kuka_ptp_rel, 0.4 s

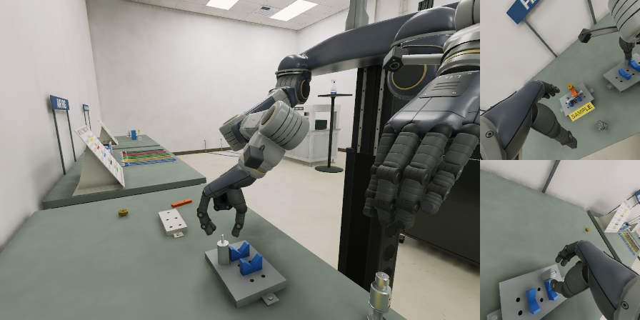R joints -20 66 -69 61 24 -112 112, 494 89 944, 1 0 -100, 70 -71 1, 37, tips 14 21 124, 24 73 125, 6 74 126, -10 40 62, -21 39 56. L joints -93 -54 128 124 62 -102 11, 374 359 1077, 0 0 -100, -100 0 0, 96, tips 15 12 123, 21 -106 124, 4 -106 125, -13 -107 122, -28 -104 102. Torso joints 626. Base. Camera 660 498 1178, -44 -87 -21, -89 46 -2

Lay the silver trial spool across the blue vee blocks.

R: PTP_REL {A1 -0.01, A2 0.43, A3 0.34, A4 0.33, A5 0.09, A6 -0.66, A7 -0.26}
R: GRIP(37.1)
R: SET_middle({middle_x 1.0, middle_y -0.2, middle_z 0.0})
R: SET_ring({ring_x 0.1, ring_y 0.0, ring_z 3.0})
R: SET_little({little_x 0.3, little_y -0.7, little_z 2.8})
L: PTP_REL {A1 0.02, A2 0.02, A3 0.00, A4 -0.04, A5 0.00, A6 0.02, A7 -0.05}
